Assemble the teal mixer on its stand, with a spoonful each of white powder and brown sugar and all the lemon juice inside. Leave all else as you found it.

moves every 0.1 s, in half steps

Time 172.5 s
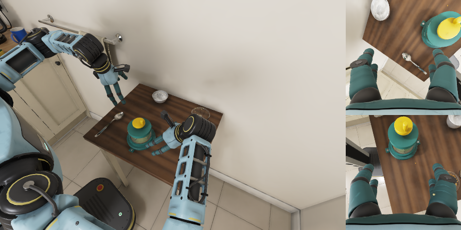C549 R498630332457581540567499574112t519434631i519566631m481566631r481434631e498595238 L449616384519595525508524403112t519566631i519434631m481434631r481566631e375579409

hold
hold
hold
hold
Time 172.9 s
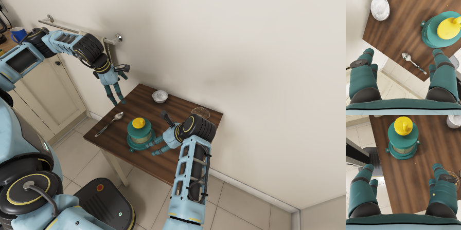C549 R498630332457581540567499574112t519434631i519566631m481566631r481434631e498595238 L449616384519595525508524403112t519566631i519434631m481434631r481566631e375579409

hold
hold
hold
hold
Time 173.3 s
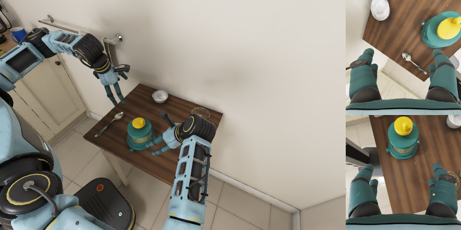C549 R498630332457581540567499574112t519434631i519566631m481566631r481434631e498595238 L449616384519595525508524403112t519566631i519434631m481434631r481566631e375579409

hold
hold
hold
hold
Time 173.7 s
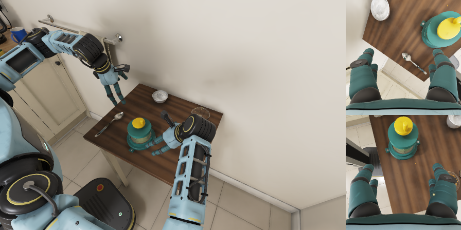C549 R498630332457581540567499574112t519434631i519566631m481566631r481434631e498595238 L449616384519595525508524403112t519566631i519434631m481434631r481566631e375579409

done
